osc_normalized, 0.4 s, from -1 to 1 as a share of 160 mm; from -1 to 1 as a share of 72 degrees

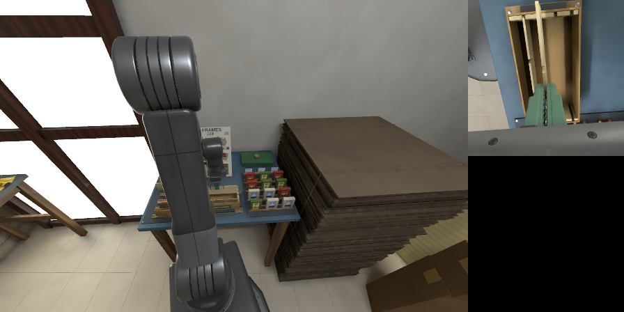R 386 -118 956, 0 0 -100, 96 -27 0, 2. Base. Camera -89 -30 1530, 73 -26 -63, -34 -94 0

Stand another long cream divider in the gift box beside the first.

[-0.019, -0.032, -0.044, 0.000, 0.000, 0.000, 1.00, 0.000, 0.000, 0.000]
